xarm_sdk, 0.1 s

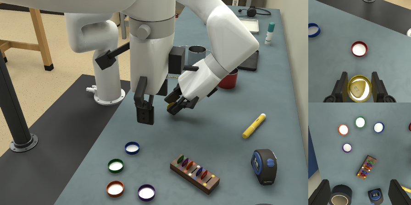R 378 -102 221, 0 0 -100, 0 100 0, 89. L 370 137 54, -65 -23 -72, -41 91 7, 39. Camera 514 -540 552, -24 78 -58, 96 28 -1
right.set_servo_cartesian([378.0, -102.4, 221.0, -180.0, 0.0, -179.9])
right.set_gripper_position(850)
left.set_servo_cartesian([369.5, 137.5, 54.4, 174.3, -43.4, -152.1])
left.set_gripper_position(369)

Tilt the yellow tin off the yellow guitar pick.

right.set_servo_cartesian([377.9, -102.5, 221.0, -180.0, 0.0, -180.0])
left.set_servo_cartesian([358.4, 146.0, 58.5, 173.4, -33.0, -149.4])
left.set_gripper_position(277)
